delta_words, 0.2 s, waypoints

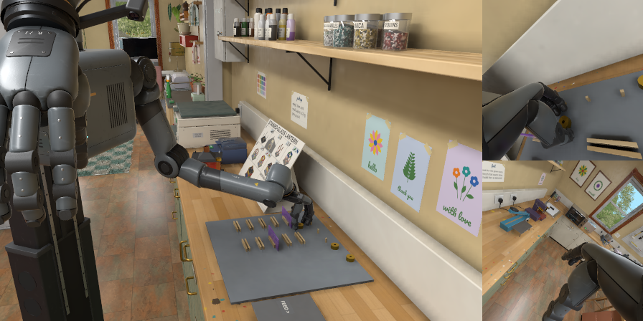R -162 130 333, -1 100 0, 19 1 -98, 96, tips 17 -13 122, 29 106 123, 6 107 125, -18 107 121. L 203 635 1188, 1 100 0, -72 1 -69, 36, tips 17 -20 124, 26 -72 125, 6 -73 124, -13 -40 66. Base. Camera 660, 0 32 95, 100 0 0

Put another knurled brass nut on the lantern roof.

R right 1t500500500 L left 2 down 3 near 2 tipaway 0 open 1t500500500i500498500m500500501r500500499
